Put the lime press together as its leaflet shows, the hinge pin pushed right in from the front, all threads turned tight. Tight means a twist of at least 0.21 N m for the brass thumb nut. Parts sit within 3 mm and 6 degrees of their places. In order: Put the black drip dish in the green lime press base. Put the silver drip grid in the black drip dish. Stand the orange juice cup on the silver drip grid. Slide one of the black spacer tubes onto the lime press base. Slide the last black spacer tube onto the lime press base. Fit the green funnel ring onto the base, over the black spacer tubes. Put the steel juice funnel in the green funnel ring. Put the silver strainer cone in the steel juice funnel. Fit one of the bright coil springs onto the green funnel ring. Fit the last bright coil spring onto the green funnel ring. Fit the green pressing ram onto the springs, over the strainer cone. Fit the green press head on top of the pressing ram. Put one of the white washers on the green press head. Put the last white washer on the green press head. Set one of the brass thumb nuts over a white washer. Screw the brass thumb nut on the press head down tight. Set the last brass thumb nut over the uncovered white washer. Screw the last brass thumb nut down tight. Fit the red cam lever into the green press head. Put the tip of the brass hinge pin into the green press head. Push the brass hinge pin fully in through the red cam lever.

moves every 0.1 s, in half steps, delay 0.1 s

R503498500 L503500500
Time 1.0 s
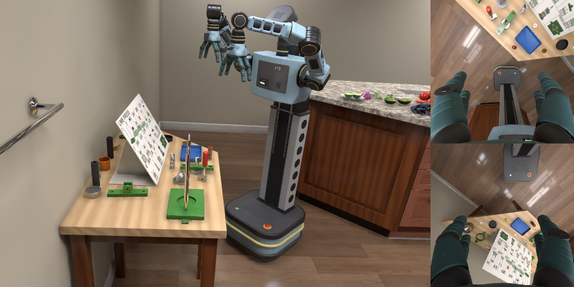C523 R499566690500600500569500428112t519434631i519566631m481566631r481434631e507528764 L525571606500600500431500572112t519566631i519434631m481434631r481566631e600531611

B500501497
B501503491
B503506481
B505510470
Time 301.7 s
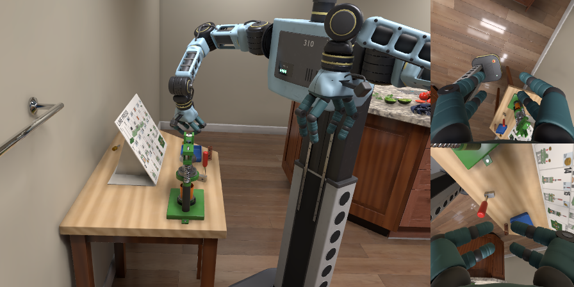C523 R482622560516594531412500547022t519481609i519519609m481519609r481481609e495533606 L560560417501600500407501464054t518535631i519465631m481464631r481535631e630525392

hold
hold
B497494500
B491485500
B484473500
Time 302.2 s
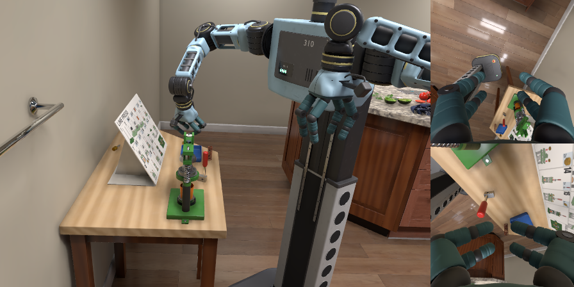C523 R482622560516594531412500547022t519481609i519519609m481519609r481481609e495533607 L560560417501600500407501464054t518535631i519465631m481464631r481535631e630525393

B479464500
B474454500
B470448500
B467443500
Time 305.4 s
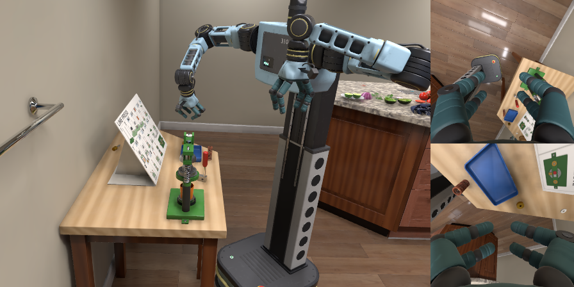C523 R480630630516594531412500547022t519481609i519519609m481519609r481481609e493541676 L558568487501600500407501464054t518535631i519465631m481464631r481535631e628532463

hold
hold
hold
hold
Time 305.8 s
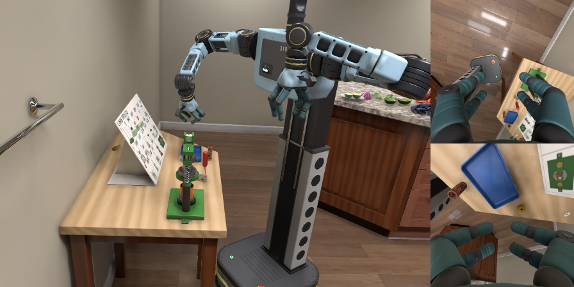C523 R480634630516594531412500547022t519481609i519519609m481519609r481481609e493546677 L558572487501600500407501464054t518535631i519465631m481464631r481535631e628537463

R487502515500526500500t500498500i500502500m500502500r500498500
R472502529500550500500
R460502542500572500500
R456504546500580500500
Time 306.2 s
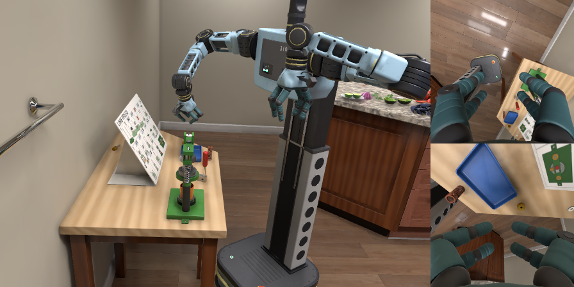C523 R478634632521594528419500559026t519479609i519521609m481520609r481480609e494545677 L558573487501600500407501464054t518535631i519465631m481464631r481535631e628537463

R454504551500584500500
R454504551500584500500
R454502551500584500500
R454502551500584503500
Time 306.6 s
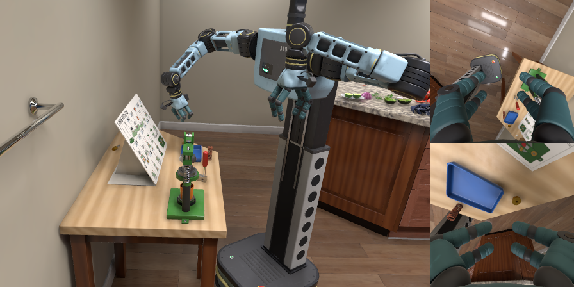C523 R470635640532593516453500588026t519479609i519521609m481521609r481479609e496544680 L558573487501600500407501464054t518535631i519465631m481464631r481535631e628537463

R454502551500584503500
R454504551501586501500
R456504549500586500500
R456504549500584500500
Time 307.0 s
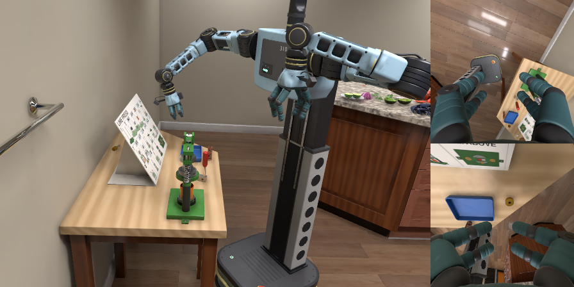C523 R463636647535594501497500600026t519479609i519521609m481521609r481479609e498543681 L558573487501600500407501464054t518535631i519465631m481464631r481535631e628537463

R456502549501584501500
R457502551501584501500
R457502551501584501500
R457502551501584501500
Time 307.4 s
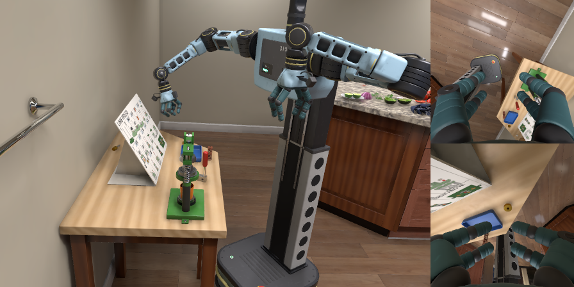C523 R456636654532593485542500591026t519479609i519521609m481521609r481479609e499543682 L558573487501600500407501464054t518535631i519465631m481464631r481535631e628537463

R458502549501584501500
R458504549501584501500
R458504549501586501500
R457504548500586503500
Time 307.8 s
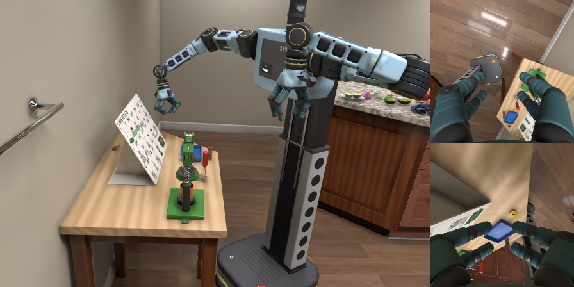C523 R449637662523594473578499563026t519479609i519521609m481521609r481479609e500543683 L558573487501600500407501464054t518535631i519465631m481464631r481535631e628537463

R459506546500586503500
R459508546501584501500
R460510548500584500500
R461514547500584500500
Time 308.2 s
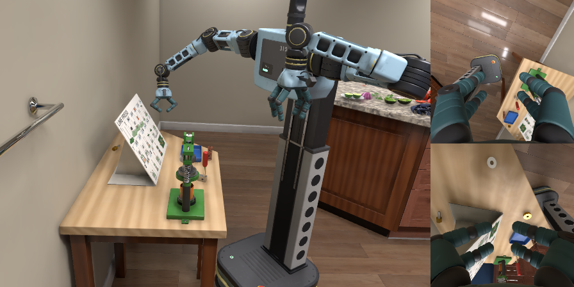C523 R442638669508594466598500521026t519479609i519521609m481521609r481479609e500543683 L558573487501600500407501464054t518535631i519465631m481464631r481535631e628537463

R463518545500584500500
R463524542501584501500
R464528541501586501500
R467534538501586501500
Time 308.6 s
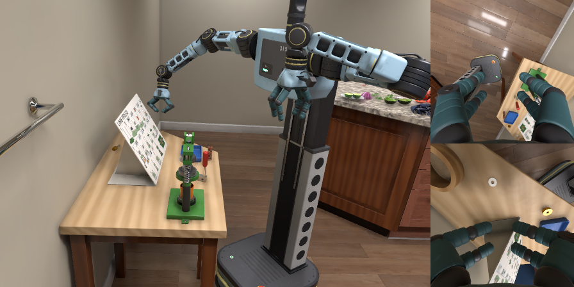C523 R435641676492594465597499476026t519479609i519521609m481521609r481479609e500544682 L558573487501600500407501464054t518535631i519465631m481464631r481535631e627537463

R472540534501586501500
R475544529501584501500
R479550525501584501500
R481554520501584501500
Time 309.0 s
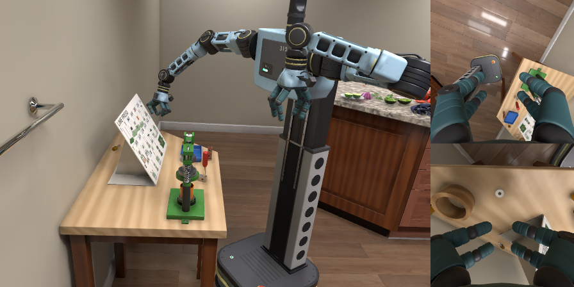C523 R429648682478594473576499435026t519479609i519521609m481521609r481479609e498546681 L558573487501600500407501464054t518535631i519465631m481464631r481535631e627537463

R485558516501586501500e480518481
R490560512501586501500
R493560507501586501500
R496562504503580500500
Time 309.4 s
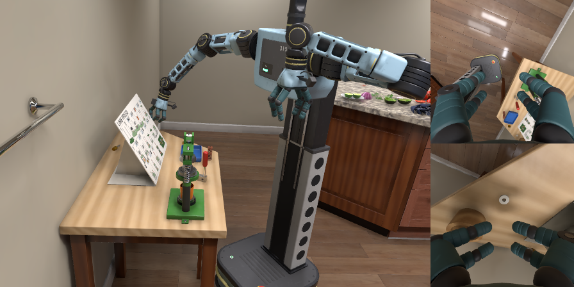C523 R427657684468594485539499408026t519479609i519521609m481521609r481479609e496550678 L558572487501600500407501464054t518535631i519465631m481464631r481535631e627537463

R499564501503560500500
R500562500501538501500
R503546500
R503528500
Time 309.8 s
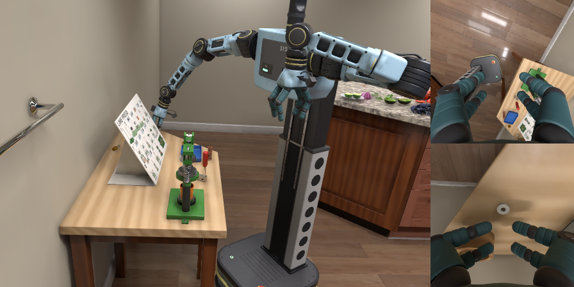C523 R426667685465594497508500400026t519479609i519521609m481521609r481479609e492555673 L558573487501600500407501464054t518535631i519465631m481464631r481535631e628537463

hold
hold
hold
hold
hold
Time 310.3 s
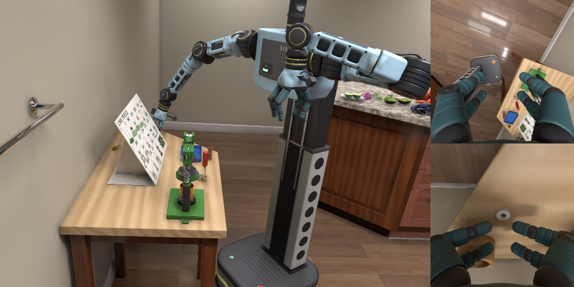C523 R426669685465594497507500400026t519479609i519521609m481521609r481479609e491558671 L558573487501600500407501464054t518535631i519465631m481464631r481535631e628537463

hold
hold
R503496497
hold
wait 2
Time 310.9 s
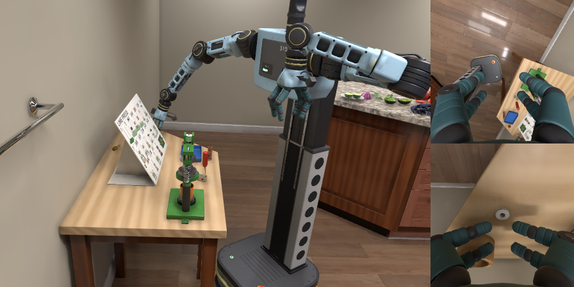C523 R426669685465593497507500400026t519479609i519521609m481521609r481479609e491558671 L558573487501600500407501464054t518535631i519465631m481464631r481535631e628537463

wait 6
R501500501
R500506500
R500510500
R500512497
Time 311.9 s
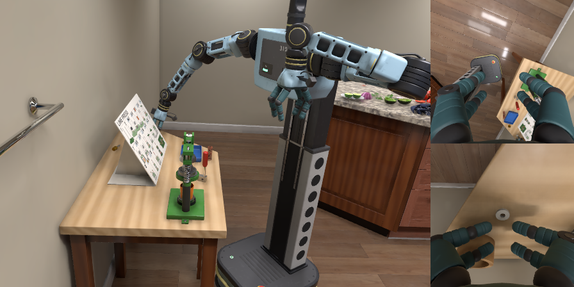C523 R426670685465594497507500400026t519479609i519521609m481521609r481479609e491558671 L558573487501600500407501464054t518535631i519465631m481464631r481535631e628537463

R500512500
R501514499501500499500
R501514499
R501514499
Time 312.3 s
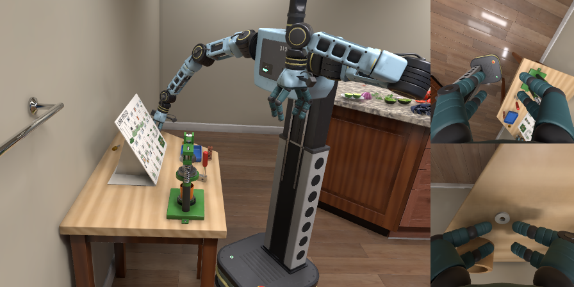C523 R426672685465594498507500400026t519479609i519521609m481521609r481479609e491561670 L558573487501600500407501464054t518535631i519465631m481464631r481535631e628537463

R500514500
R503512500
hold
R503498500
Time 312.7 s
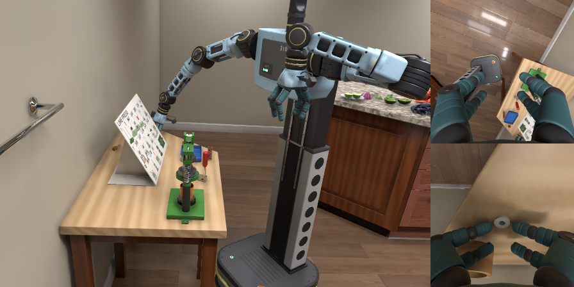C523 R426674685465594498507500400026t519479609i519521609m481521609r481479609e490563668 L558573487501600500407501464054t518535631i519465631m481464631r481535631e628537463

hold
hold
Ri500500501
hold
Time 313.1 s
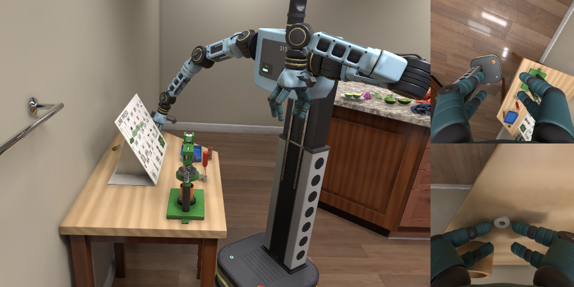C523 R426674685466594498507500400026t519479609i519521609m481521609r481479609e490563668 L558573487501600500407501464054t518535631i519465631m481464631r481535631e628537463

Rt500500501
Rt500505500i500495500m500495500r500505500
hold
Rt500505500i500495500r500505500
Rt500505500i500495500m500495500r500505500
Rt500505500i500495500r500505500
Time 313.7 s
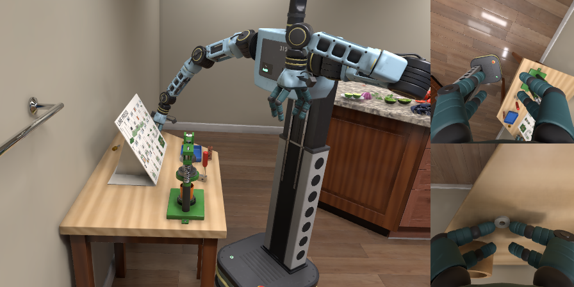C523 R426674685465594498507500400017t519484609i519516609m481516609r481484609e490563668 L558573487501600500407501464054t518535631i519465631m481464631r481535631e627537463

Rt500499500i500500501m500495500r500505500
Rt500498500i500501500m500495500r500505500
Rm500495500r500505500
Rm500495500r500505500
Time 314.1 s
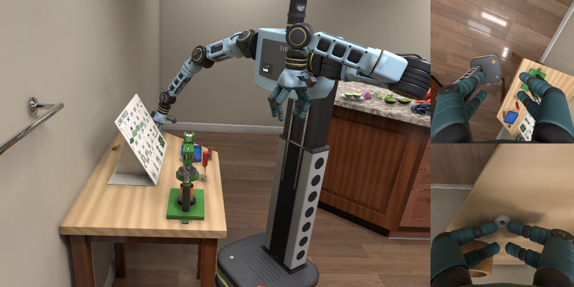C523 R426673685465594498507500400013t519485609i519514609m481511609r481489609e490563668 L558573487501600500407501464054t518535631i519465631m481464631r481535631e628537463

Rm500495500r500505500
Rm500499500r500500499
Rt500501499i500498499m500500499r500501499
hold
Rt500502499m500499499
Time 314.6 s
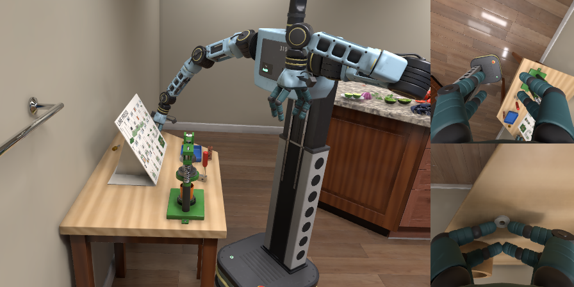C523 R426674685465594498507500400013t519485608i519514608m481507609r481493609e490563668 L558573487501600500407501464054t518535631i519465631m481464631r481535631e628537463

R503496500
R503494500t500501500
R503492500
R500490500i500499500
R501490499
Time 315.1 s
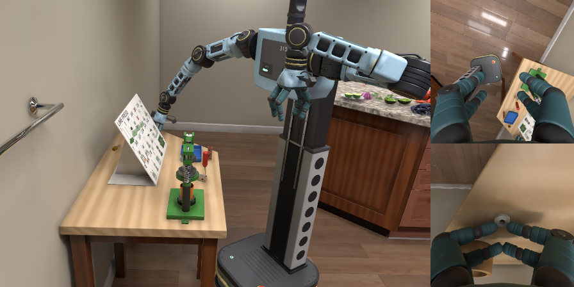C523 R426673685465594498507500400011t519486608i519513608m481507608r481493609e490562669 L558573487501600500407501464054t518535631i519465631m481464631r481535631e628537463

Ri500499500
Ri500499500
Rt500504501i500496501m500497501r500503501
R501498501
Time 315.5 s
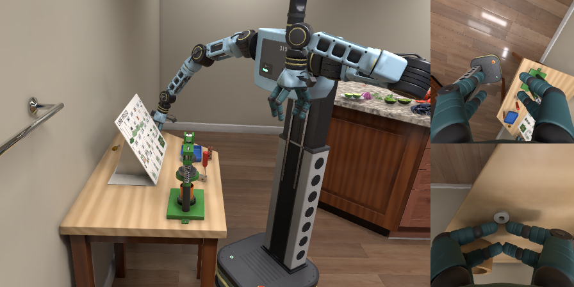C523 R426672685465594498507500400010t519486608i519512608m481507608r481493609e490561669 L558573487501600500407501464054t518535631i519465631m481464631r481535631e628537463

Rt500504501i500496501
Rt500505500i500495500r500502499
Rt500505500i500495500
Rt500489500i500512500m500513498r500486498
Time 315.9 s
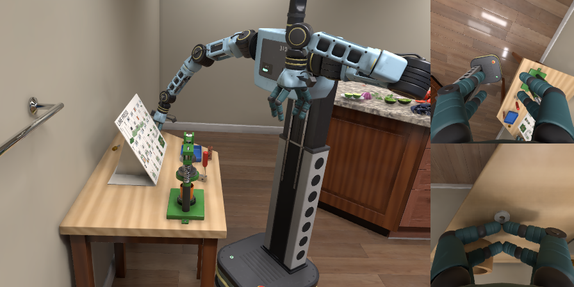C523 R426672685465594498507500400000t519492609i519508609m481507611r481494611e490561669 L558573487501600500407501464054t518535631i519465631m481464631r481535631e628537463

Ri500514500m500514498r500485498
Rt500488500
hold
Rt500498500i500503500
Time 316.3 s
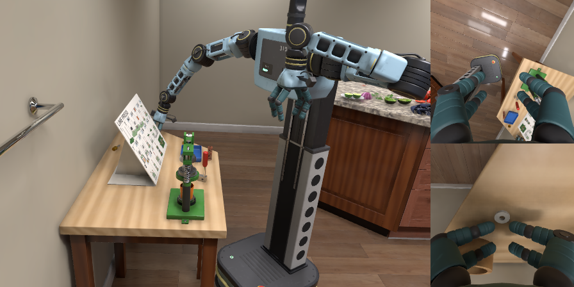C523 R426672685465594498507500400021t519481609i519518609m481518609r481481609e490561669 L558573487501600500407501464054t518535631i519465631m481464631r481535631e628537463

Rr500499500
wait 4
R501492499
R501480499
R503476500
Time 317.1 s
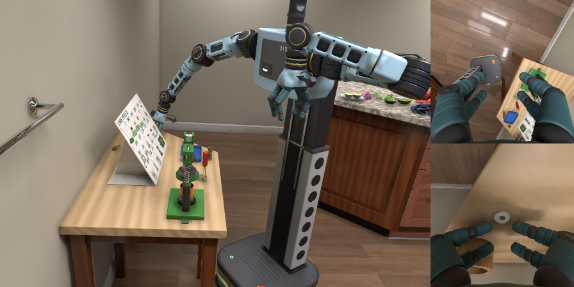C523 R426672685465594498507500400026t519479610i519521609m481521609r481479609e490561669 L558573487501600500407501464054t518535631i519465631m481464631r481535631e628537463

hold
hold
hold
hold
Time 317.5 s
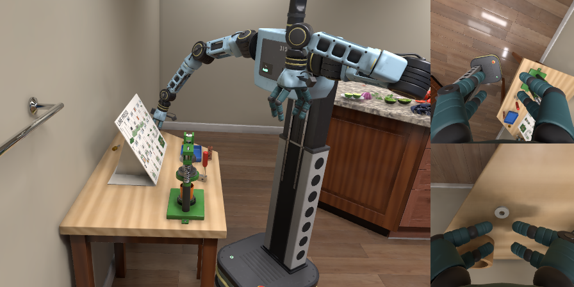C523 R426669685465594498507500400026t519479610i519521609m481521609r481479609e490558671 L558573487501600500407501464054t518535631i519465631m481464631r481535631e628537463

hold
R503500500
R504504499
R506508500
R506512500499500501500
